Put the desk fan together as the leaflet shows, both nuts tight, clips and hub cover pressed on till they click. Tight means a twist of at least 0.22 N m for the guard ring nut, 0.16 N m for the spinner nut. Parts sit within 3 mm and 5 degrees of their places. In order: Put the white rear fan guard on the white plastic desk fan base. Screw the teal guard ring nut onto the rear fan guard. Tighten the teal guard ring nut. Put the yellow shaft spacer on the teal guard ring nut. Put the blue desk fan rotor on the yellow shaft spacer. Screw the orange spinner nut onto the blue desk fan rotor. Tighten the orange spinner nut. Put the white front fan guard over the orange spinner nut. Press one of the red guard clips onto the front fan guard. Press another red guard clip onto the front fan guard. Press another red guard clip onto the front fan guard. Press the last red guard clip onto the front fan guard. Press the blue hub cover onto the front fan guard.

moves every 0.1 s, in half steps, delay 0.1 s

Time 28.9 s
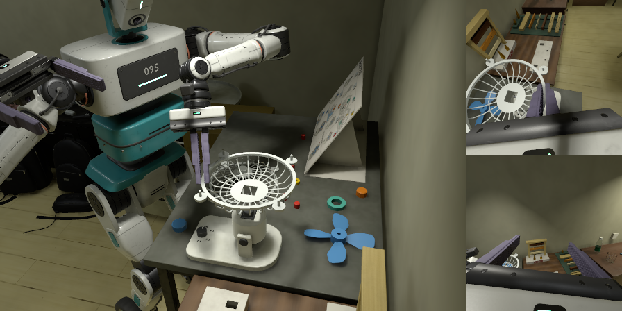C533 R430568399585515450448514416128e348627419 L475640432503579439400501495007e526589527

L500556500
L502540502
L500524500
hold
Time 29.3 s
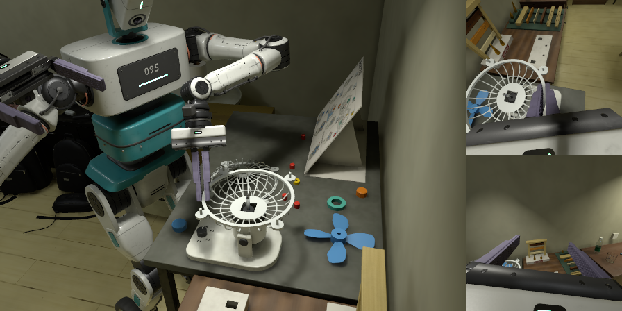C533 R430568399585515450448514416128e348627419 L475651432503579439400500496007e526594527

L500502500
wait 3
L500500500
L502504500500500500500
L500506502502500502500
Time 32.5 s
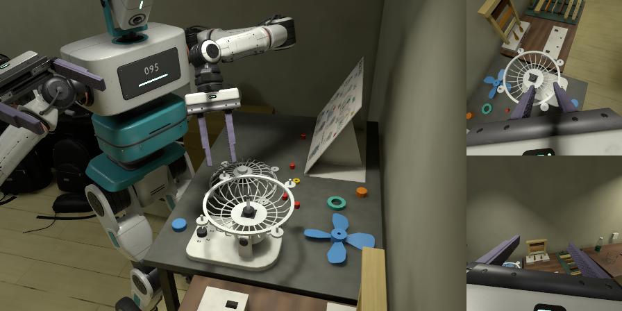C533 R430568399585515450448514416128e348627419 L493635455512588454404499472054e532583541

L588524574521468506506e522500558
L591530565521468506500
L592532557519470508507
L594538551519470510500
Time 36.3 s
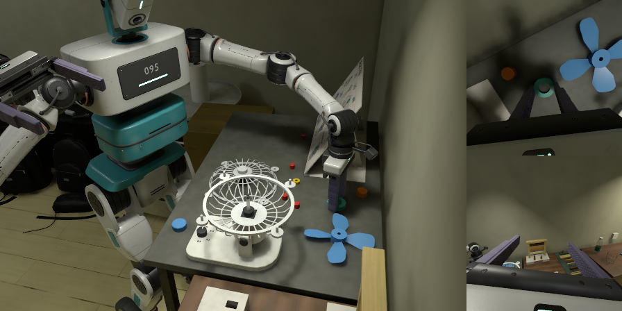C533 R430568399585515450448514416128e348627419 L566692473501600500447500415049e532610539

L500500500500500500490
L500500500500500500490
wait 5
L500474500
L498444500
L494416499
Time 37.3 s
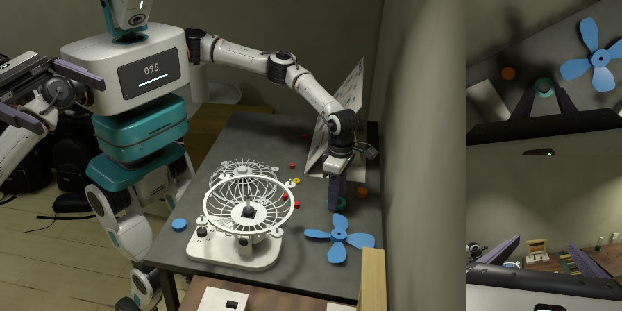C533 R430568399585515450448514416128e348627419 L566688473501600500447500415049e533607541

L489400495
L483394490
L477396486
L466400479
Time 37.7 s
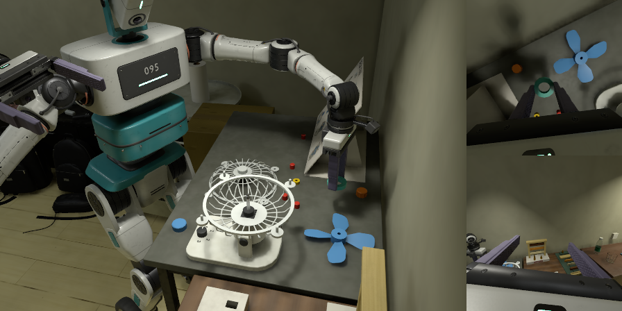C533 R430568399585515450448514416128e348627419 L563666472501600499447500415049e534596542

L455406474
L442416468e484452480
L432426461500498500500
L423442455
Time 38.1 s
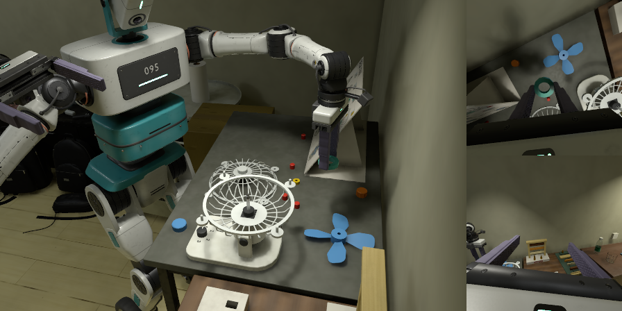C533 R430568400585515450448514416128e348627419 L550645464501600499448500415049e531586537

L417456450
L410472447
L408484445
L408496445
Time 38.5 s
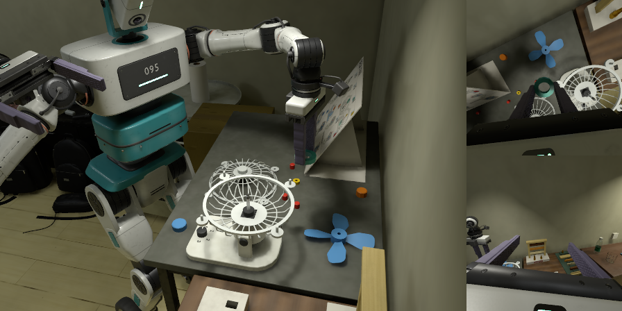C533 R430568399585515450448514416128e348627419 L534638454502600500448500415049e524582527

L408504443500498502500
L408514445
L412520448
L427522457498500500500
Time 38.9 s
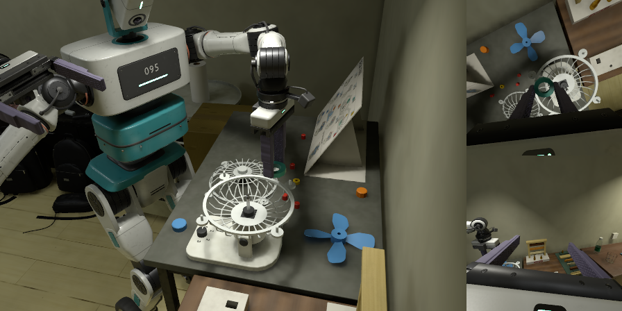C533 R430568399585515450448514416128e348627419 L511640441501600500449501414049e514583515

L442520466
L461516476
L478510484
L491504493
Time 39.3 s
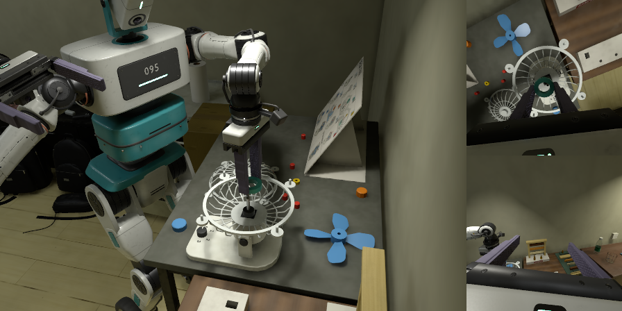C533 R430568399585515450448514416128e348627419 L502643435501600500449500414049e508585510

hold
hold
hold
hold
L498520500
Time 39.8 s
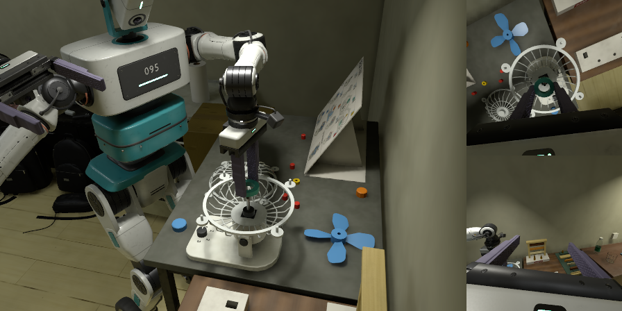C533 R430568399585515450448514416128e348627419 L502644435501600499449500414049e508585510

L498540500
L500552500
L502550500
L500538500
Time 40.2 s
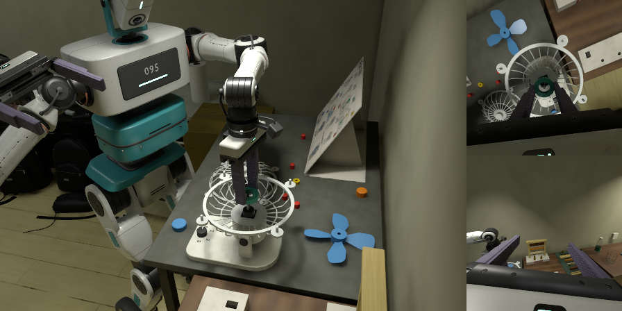C533 R430568399585515450448514416128e348627419 L501654435501600499449500414049e509590510

L500522500
L500510500
L500504500
hold
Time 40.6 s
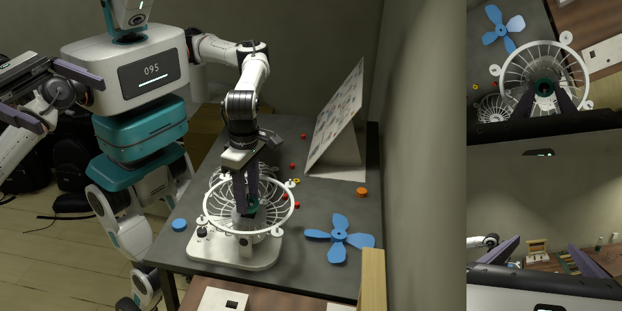C533 R430568399585515450448514416128e348627419 L501657435501600499449500414049e510591510

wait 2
L500500500
L500504500502500500500
L500508498
L500510498
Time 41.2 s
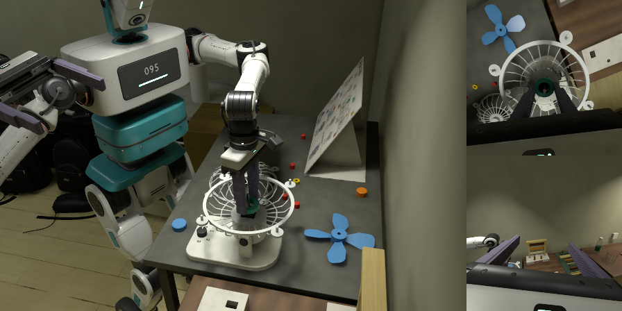C533 R430568399585515450448514416128e348627419 L501658435501600500449501414049e509592509

L500512500
L500512502
L500508500
hold
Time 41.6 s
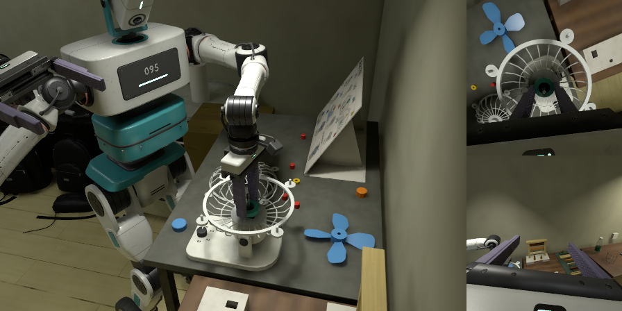C533 R430568400585515450448514416128e348627419 L501660435501600500449500414049e509593510

hold
hold
L500504500502544500500
L500504500502590500500
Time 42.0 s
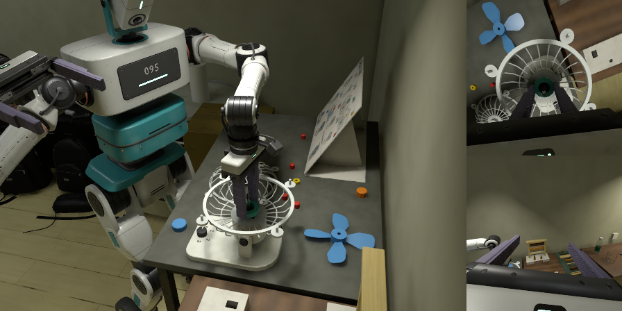C533 R430568400585515450448514416128e348627419 L501660435501600500431500428049e509593509

L500504500502608500500
L500504500502610500500
L500504500502610498500
L498504498502610498500
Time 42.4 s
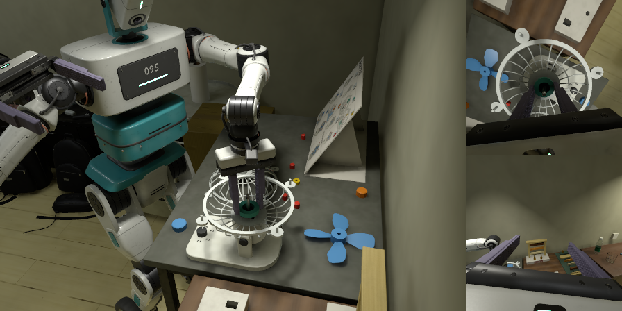C533 R430568400585515450448514416128e348627419 L502660435500600500400500501049e510593510

L498504498502610498500
L498504498502610498500
L496504498502610498500
L496504498502610498500
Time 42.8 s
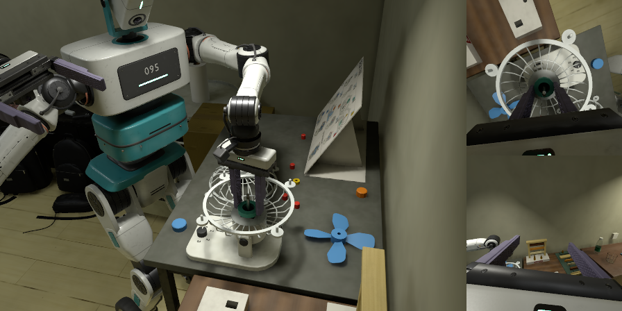C533 R430568400585515450448514416128e348627419 L502660435500600500432500573049e510594510

L494504499502610498500
L494504501500610498500
L494504501500610498500
L494504501502612500500
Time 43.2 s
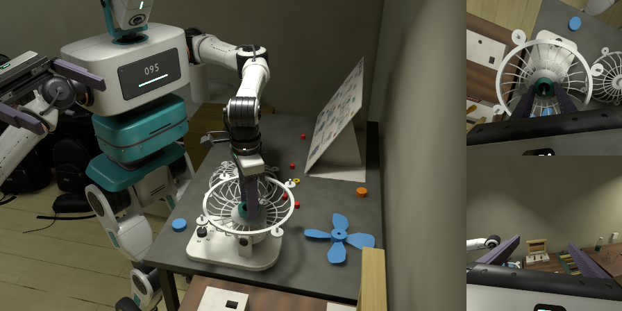C533 R430568399585515450448514416128e348627419 L502660435501600500496500600049e509594509

L492504503502612500500
L492504503502610500500
L492504505502610500500
L494504505502610500500
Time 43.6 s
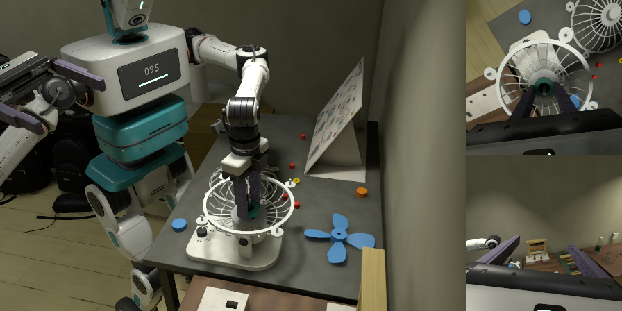C533 R430568399585515450448514416128e348627419 L502660434501600499578500563049e509594509

L494504505504610500500
L495504507504604500500
L495504507504566500500
hold
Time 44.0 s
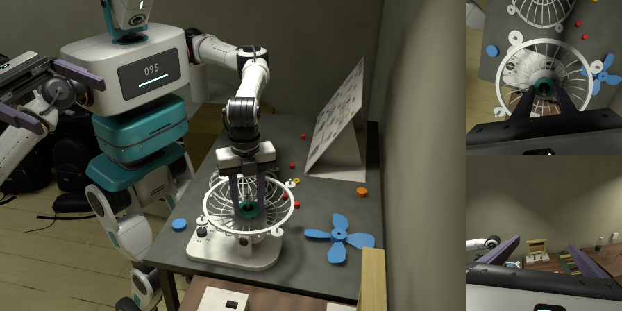C533 R430568399585515450448514416128e348627419 L502660434500600499599500510049e510594509

hold
hold
L500500500500500500500
hold
hold
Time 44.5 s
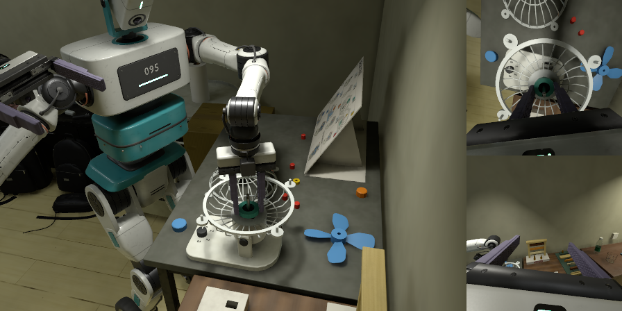C533 R430568399585515450448514416128e348627419 L502660434500600499600500509049e509595509

hold
L500500500500500500511
hold
hold
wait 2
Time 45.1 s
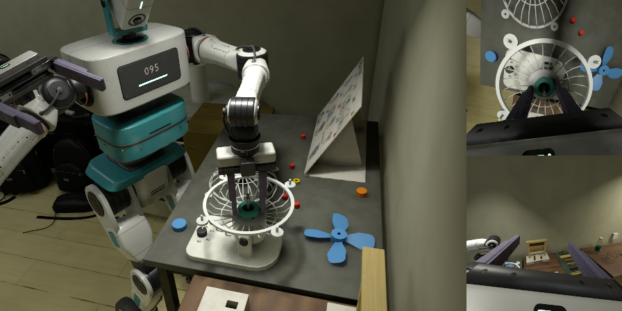C533 R430568399585515450448514416128e348627419 L502660434500600499600500509060e509595509

hold
L498500502502484500500
L496502504502440500500
L496502504500402500500
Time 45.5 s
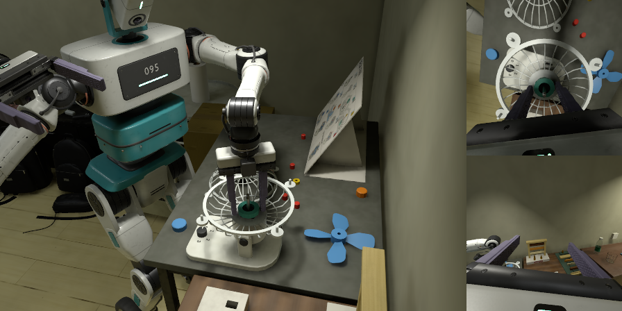C533 R430568399585515450448514416128e348627419 L501660435501600500592499538060e509595509

L500502504500388500500
L500500502500386500500
L500500500500386500500
L500500500498386500500
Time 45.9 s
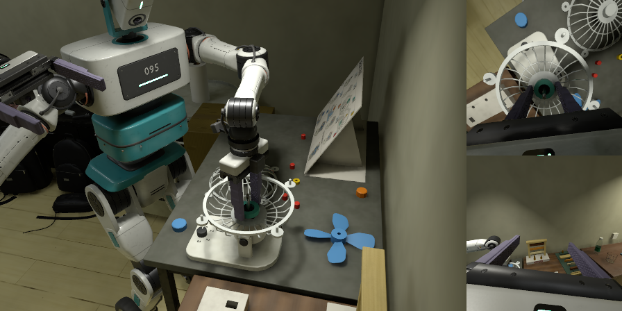C533 R430568399585515450448514416128e348627419 L501661435501600500541499591060e509594509

L500500500498386500500
L500500500498386500500
L500500498500386500500
L500500500500386500500
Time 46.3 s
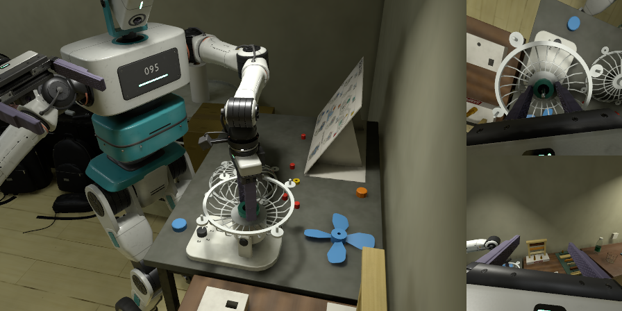C533 R430568399585515450448514416128e348627419 L501661435501600501448500586060e509594509

L500500500498386500500
L500500500498386500500
L500500500498386500500
L500500500500386500500
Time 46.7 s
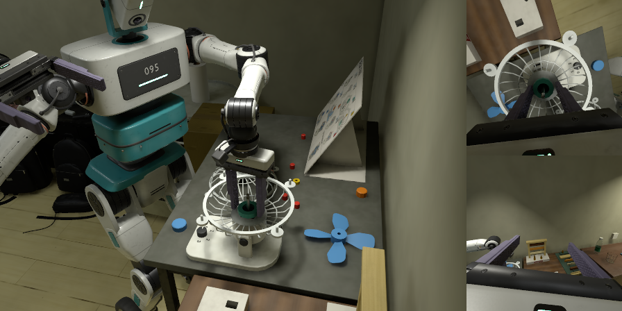C533 R430568399585515450448514416128e348627419 L501661435501600500401501517060e509594509

L502500500500386500500
L500500500498386500500
L500500500498386500500
L500500500500386500500
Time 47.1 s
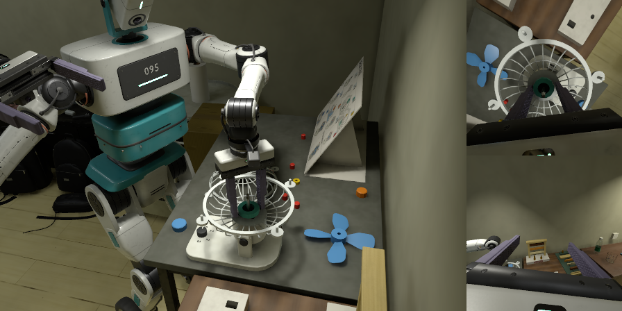C533 R430568400585515450448514416128e348627419 L501661435501600500417501445060e510593510

L500500500500386500500
L498500500500386500500
L500500500498386500500
L500500500498386500500
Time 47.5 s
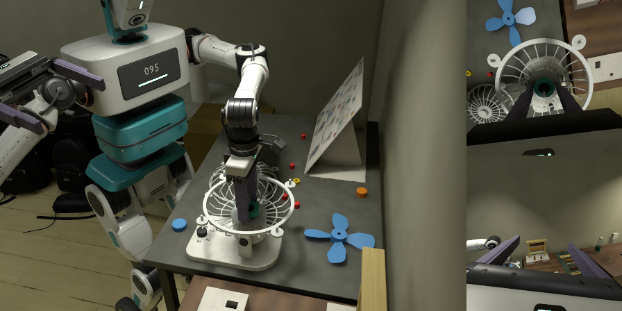C533 R430568399585515450448514416128e348627419 L501661435501600500488500401060e509593509

L500500500500386500500
L500500500500404500460
L500500500500448500460
L500500502500486500460
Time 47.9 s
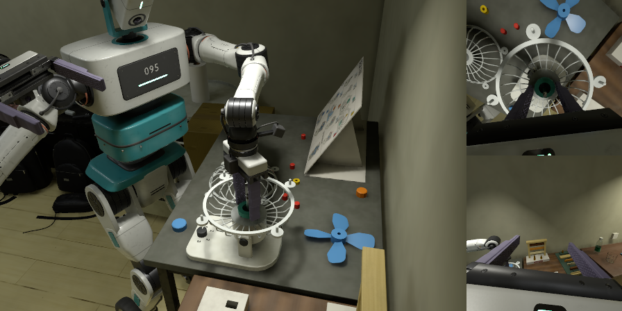C533 R430568399585515450448514416128e348627419 L501661435501600500551500414060e509593509

hold
L500500500500500500500
L498500502502500500490
L498500502502518500490
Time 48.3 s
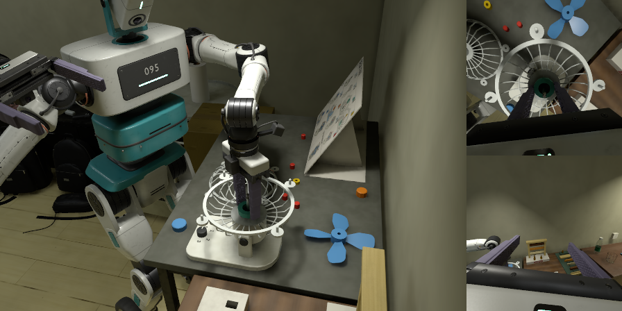C533 R430568399585515450448514416128e348627419 L501661435501600500552499414052e509593509

L498500502502562500490
L498500502502600502500
L498500502502614500500
L498500502502614500500
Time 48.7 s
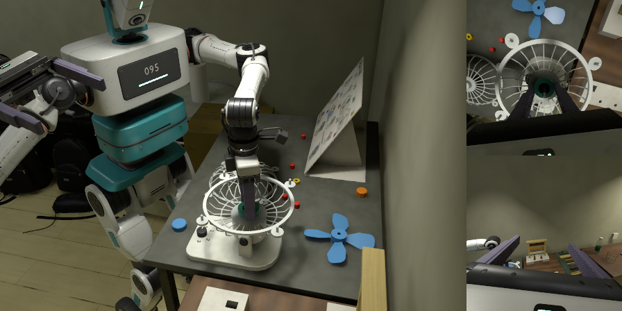C533 R430568399585515450448514416128e348627419 L501661435501600499491499400052e510593510

L498500502504614500500
L498500502504614500500
L498500500504614500500
L498500500504614498500
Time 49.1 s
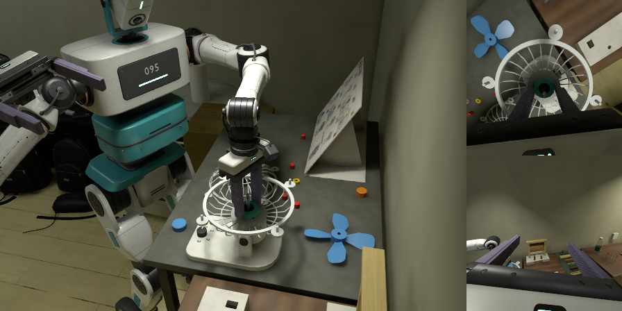C533 R430568400585515450448514416128e348627419 L502661435500600500419500442052e510594510

L498500500502614498500
L498500500502616498500
L498500500502616498500
L496500500502614498500
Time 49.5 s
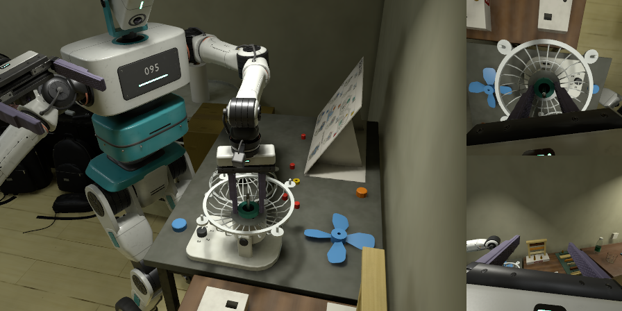C533 R430568399585515450448514416128e348627419 L502661435500600500403500524052e510594509

L496500500500614498500
L496500500500614498500
L496500500500614498500
L496500500500616500500
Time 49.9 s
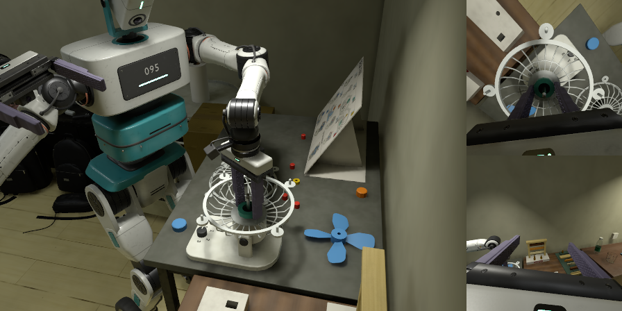C533 R430568399585515450448514416128e348627419 L502661435501600500455500589052e509594509

L494500501500616500500
L494500501500614500500
L494500501502614500500
L494500503502616500500
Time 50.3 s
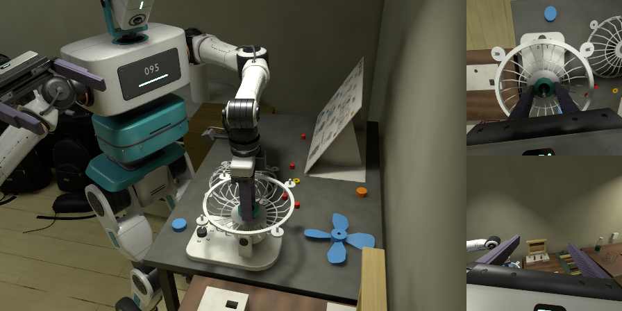C533 R430568399585515450448514416128e348627419 L502661435501600500538500592052e509595509

L494500503502616500500
L494500503502614500500
L496500502504614500500
L496500502504598500500
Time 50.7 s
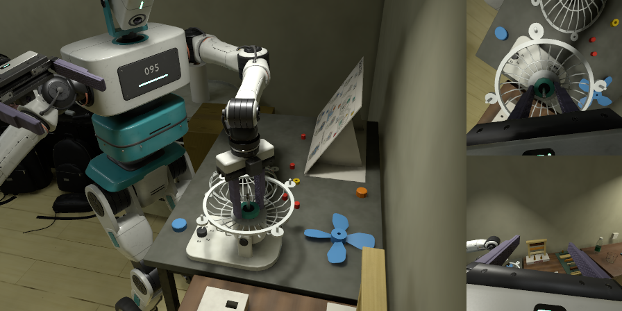C533 R430568399585515450448514416128e348627419 L502661434500600499598500522052e510595510

L496500502502554500500
hold
hold
L500500500500500500500
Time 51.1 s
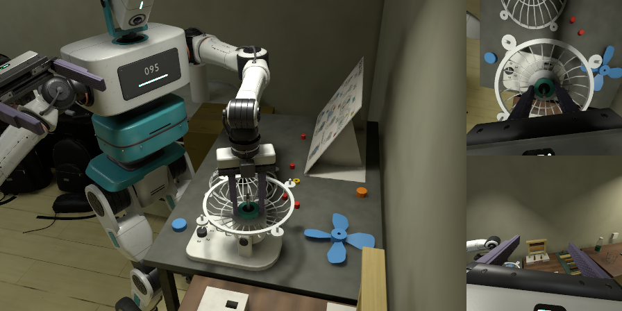C533 R430568399585515450448514416128e348627419 L502661434500600499600500507052e510595509

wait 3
L500500500500500500510
L500500500500500500508
hold
hold
